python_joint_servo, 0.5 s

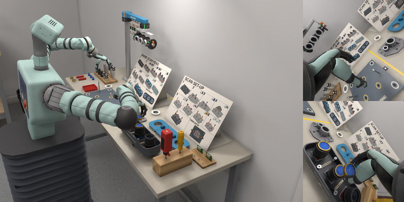R joints 64 75 -61 132 73 -78 86, 441 -190 984, 0 1 -100, 97 26 0, 37, tips 13 13 104, 18 63 105, 4 63 105. L joints 47 90 -27 128 98 -85 74, 442 298 1081, 0 0 -100, -100 9 0, 71, tips 13 3 105, 18 -81 106, 3 -82 105. Torso joints 271. Base. Camera -169 -1354 1746, 45 77 -46, 86 -50 1
right.servo_j([1.116, 1.310, -1.073, 2.301, 1.281, -1.359, 1.505])
right.gripper.move(0.037)
right.move_thumb(0.013, 0.013, 0.104)
right.move_index(0.018, 0.063, 0.105)
right.move_middle(0.004, 0.063, 0.105)
left.servo_j([0.816, 1.579, -0.473, 2.239, 1.703, -1.478, 1.300])
left.gripper.move(0.071)
left.move_thumb(0.013, 0.003, 0.105)
left.move_index(0.018, -0.081, 0.106)
left.move_middle(0.003, -0.082, 0.105)
torso.move(0.271)
base.move(0.000, 0.000, 0.000)

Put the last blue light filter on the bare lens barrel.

right.servo_j([0.930, 1.557, -1.029, 2.202, 1.259, -0.980, 1.132])
right.gripper.move(0.023)
right.move_thumb(0.014, 0.028, 0.102)
right.move_index(0.018, 0.053, 0.103)
right.move_middle(0.004, 0.058, 0.104)
left.servo_j([0.818, 1.575, -0.475, 2.236, 1.702, -1.481, 1.299])
left.move_thumb(0.012, 0.003, 0.104)
